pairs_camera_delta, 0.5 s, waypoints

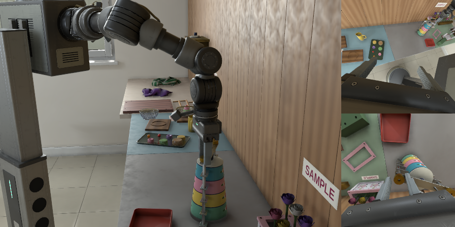R 102 132 1044, 2 96 29, -21 -28 94, 38. L -322 -344 1623, 54 84 -9, -43 18 -88, 110. Base. Camera 659, -2 -96 -28

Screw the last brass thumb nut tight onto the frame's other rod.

R: position x=-22 y=-63 z=-4 rotation rx=+0.0 ry=+0.1 rz=+0.0 | L: position x=-1 y=+0 z=+1 rotation rx=+0.0 ry=+0.0 rz=+0.0 | base forward=+0 left=+0 turn_left=+0.0
